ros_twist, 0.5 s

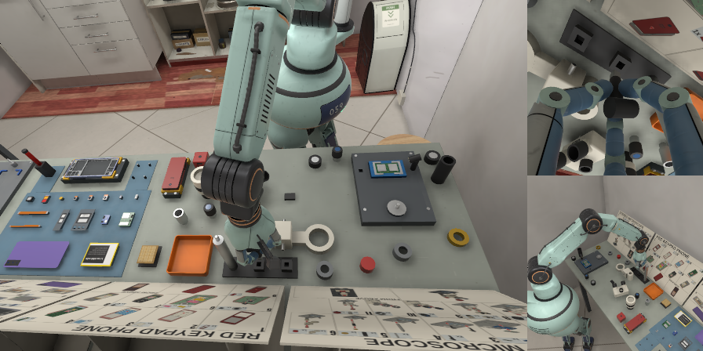R 296 -526 920, 0 -1 -100, -68 -74 0, 8, tips 0 -11 146, 11 6 146, -11 6 146. Base. Camera 549 -637 1514, -52 34 -79, 67 73 -13

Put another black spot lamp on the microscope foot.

twist: {linear: {x: 0.021, y: 0.155, z: 0.060}, angular: {x: -0.01, y: 0.00, z: 1.25}}
gripper: {position: 0.000}
thumb: {thumb_x: 0.000, thumb_y: 0.000, thumb_z: 0.000}
index: {index_x: 0.000, index_y: 0.000, index_z: 0.000}
middle: {middle_x: 0.000, middle_y: 0.000, middle_z: 0.000}
cmd_vel: {linear: {x: 0.000, y: 0.000}, angular: {z: 0.000}}
